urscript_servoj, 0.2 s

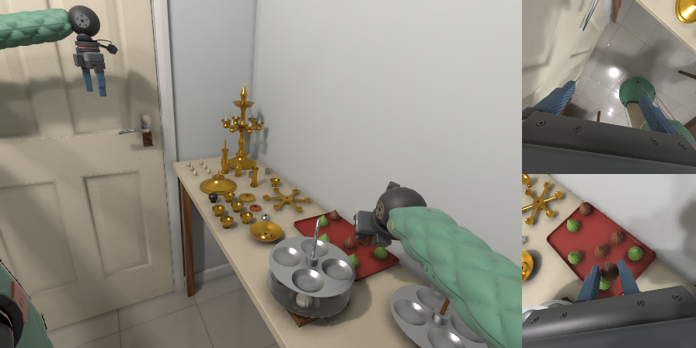R joints 120 66 -120 110 -84 44 8, 811 -342 96, 52 38 -77, 58 -81 0, 31. L joints 13 116 11 111 124 -102 24, 511 558 358, 0 0 -100, 0 -100 0, 110. Torso joints 494. Base. Camera 161 -530 521, 69 60 -40, 68 -73 6
servoj([2.0954, 1.1443, -2.0888, 1.9280, -1.4741, 0.7707, 0.1357]) # right
rq_move(183) # right
servoj([0.2328, 2.0318, 0.1903, 1.9298, 2.1587, -1.7821, 0.4150]) # left
rq_move(0) # left
set_torso([0.494])
set_base([0.000, 0.000, 0.0000])

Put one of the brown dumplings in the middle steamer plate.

servoj([2.1214, 1.1872, -2.0685, 1.9765, -1.4537, 0.8135, 0.1093]) # right
rq_move(185) # right
servoj([0.2323, 2.0328, 0.1911, 1.9290, 2.1593, -1.7826, 0.4146]) # left
set_base([0.000, 0.000, -0.0001])
